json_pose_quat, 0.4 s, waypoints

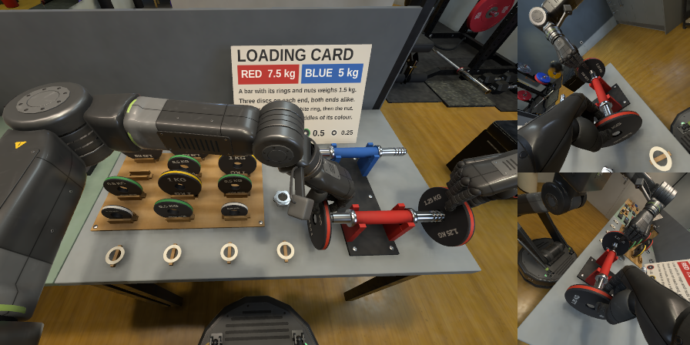R 318 -431 930, 0 0 -100, 1 100 0, 1, tips 15 35 124, 16 58 125, 6 45 63, -10 42 56, -22 42 51. L 321 -147 929, 0 0 -100, 0 100 0, 1, tips 16 -36 124, 16 -58 125, 7 -46 63, -10 -43 56, -22 -42 51. Base. Head -2 47. Camera 116 -7 1323, 61 -2 -79, -3 -100 0
{"right": {"position": [0.318, -0.431, 0.930], "rotation": [0.000, 0.006, 1.000, 0.001], "gripper": 0.001, "thumb": [0.015, 0.035, 0.124], "index": [0.016, 0.058, 0.125], "middle": [0.006, 0.045, 0.063], "ring": [-0.010, 0.042, 0.056], "little": [-0.022, 0.042, 0.051]}, "left": {"position": [0.321, -0.147, 0.929], "rotation": [0.000, -0.001, -1.000, -0.001], "gripper": 0.001, "thumb": [0.016, -0.036, 0.124], "index": [0.016, -0.058, 0.125], "middle": [0.007, -0.046, 0.063], "ring": [-0.010, -0.043, 0.056], "little": [-0.022, -0.042, 0.051]}, "base": [0.000, 0.000, 0.000], "head": [-0.032, 0.819]}

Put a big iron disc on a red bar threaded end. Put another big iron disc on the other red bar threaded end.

{"right": {"position": [0.318, -0.397, 0.934], "gripper": 0.000, "thumb": [0.018, 0.064, 0.111], "index": [0.021, 0.030, 0.111], "middle": [0.006, 0.045, 0.062], "ring": [-0.011, 0.042, 0.056], "little": [-0.022, 0.042, 0.050]}, "left": {"position": [0.320, -0.181, 0.932], "gripper": 0.000, "thumb": [0.019, -0.064, 0.111], "index": [0.022, -0.030, 0.111], "middle": [0.006, -0.045, 0.063], "little": [-0.021, -0.041, 0.051]}}
